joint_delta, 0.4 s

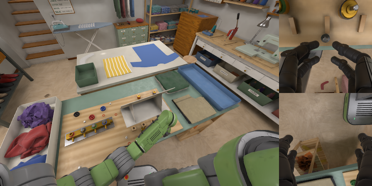R joints 85 -48 83 75 125 142 -50, 106 -497 158, 0 0 -100, 0 100 0, 126, tips 18 -74 147, 18 74 147, -18 74 147, -18 -74 147. L joints -56 7 35 58 137 124 -66, 343 -188 68, 0 0 -100, 21 -98 0, 25, tips 18 21 147, 18 -20 147, -18 -20 147, -18 20 147. Torso joints 805. Base. Camera 108 -10 828, 65 -6 -76, -10 -99 0

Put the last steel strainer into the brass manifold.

R500499500500500500500500i500500500m500500500r500500500 L500514455491538433538499t500500500i500499500m500500500r500500500 B500500500
